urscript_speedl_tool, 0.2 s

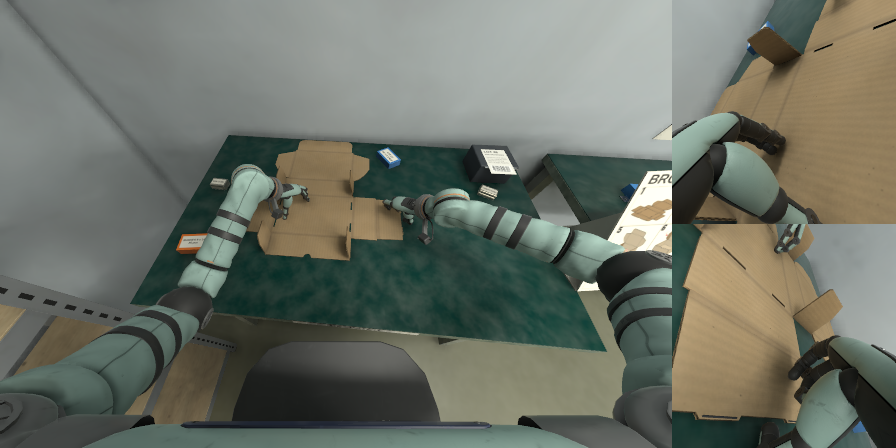R 186 564 407, 3 97 25, -75 -14 64, 30, tips 12 10 91, 13 69 91, 5 37 63. L -125 553 430, 0 100 1, -65 1 -76, 81, tips 13 8 104, 18 -87 105, 3 -87 105. Base. Head 0 49. Camera 1347, 0 83 55, 100 0 0

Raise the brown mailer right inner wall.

speedl(in_tool([0.023, 0.027, 0.000, 0.00, 0.00, 0.00]), a=5) # right
rq_move(160) # right
set_thumb([0.000, 0.000, 0.000]) # right
set_index([0.000, 0.000, 0.000]) # right
set_middle([0.000, 0.000, 0.000]) # right
speedl(in_tool([0.002, 0.002, 0.020, 0.00, 0.00, 0.00]), a=5) # left
rq_move(0) # left
set_thumb([0.000, 0.000, 0.000]) # left
set_index([0.000, 0.000, 0.000]) # left
set_middle([0.000, 0.000, 0.000]) # left
set_base([0.000, 0.000, 0.00])
set_head([0.00, 0.00])
